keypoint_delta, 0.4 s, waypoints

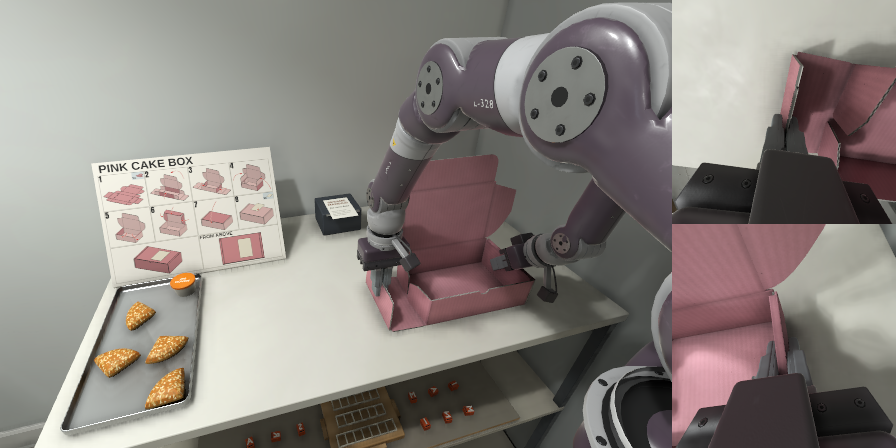R 396 513 639, -16 74 65, 97 0 24, 13. L 92 501 542, 0 100 0, 97 0 24, 7. Base. Camera 1418, 0 53 85, 100 1 0

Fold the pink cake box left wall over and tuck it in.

R499503500507502501494502498 L506482501493500499506500502 B500500500
